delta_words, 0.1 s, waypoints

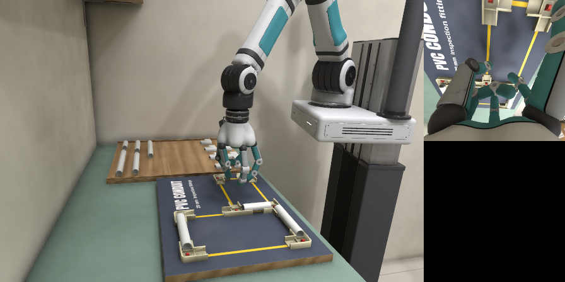R 69 307 719, 0 100 0, 81 0 -59, 45, tips 0 -17 147, 111 -36 130, 22 30 147, -22 30 147, 20 6 93. Base. Camera 387, 1 28 96, 100 -3 0

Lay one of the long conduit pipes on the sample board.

R left 34 up 1 away 48 cw 17 open 1t500500500i501500499m500501500r499501499l500500500 B501500500
